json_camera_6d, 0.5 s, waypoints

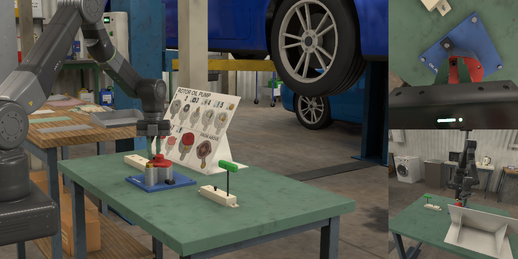R -136 89 1768, 1 98 18, 100 -1 0, 16. Base. Camera 1298, -1 -98 -19
{"arm": {"position": [-0.136, 0.089, 1.768], "rotation": [-0.004, -0.181, 0.983, 1.000, -0.006, 0.003], "gripper": 0.016}, "base": [0.000, 0.000, 0.000]}

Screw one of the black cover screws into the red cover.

{"arm": {"position": [-0.136, 0.089, 1.768], "rotation": [-0.875, -0.085, 0.476, 0.483, -0.164, 0.860], "gripper": 0.016}, "base": [0.000, 0.000, -0.001]}
